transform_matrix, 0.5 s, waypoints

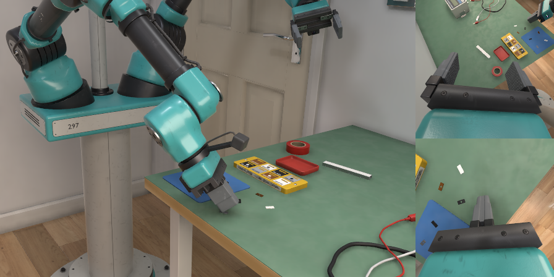R 796 -91 23, 44 43 -79, 69 -73 -1, 0. L 604 337 299, 76 -39 -52, -58 -77 -27, 94. Camera 1426 -602 442, -76 55 -34, 58 81 3
right matrix: 0.581 0.685 0.439 0.796 0.537 -0.728 0.425 -0.091 0.611 -0.011 -0.791 0.023; gripper: 0.000
left matrix: 0.292 -0.580 0.761 0.604 -0.506 -0.769 -0.391 0.337 0.811 -0.271 -0.518 0.299; gripper: 0.094

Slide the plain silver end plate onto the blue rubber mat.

right matrix: 0.421 0.851 0.313 0.797 0.670 -0.525 0.525 -0.088 0.611 -0.011 -0.791 0.030; gripper: 0.030
left matrix: 0.293 -0.579 0.761 0.604 -0.506 -0.769 -0.391 0.338 0.811 -0.270 -0.518 0.299
